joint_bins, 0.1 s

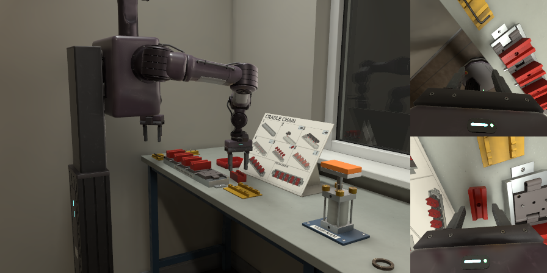R joints 82 14 -107 75 -70 -3 73, 503 -51 54, 0 0 -100, -98 20 0, 59. L joints 92 98 -109 132 -77 -11 -12, 282 369 131, 0 0 -100, 72 -70 0, 60. Torso joints 786. Base. Camera -405 -1378 471, 48 86 -17, 87 -49 0

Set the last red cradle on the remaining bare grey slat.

125 127 127 125 130 127 126 138 128 128 128 128 128 128 128 140 128 128 128 128
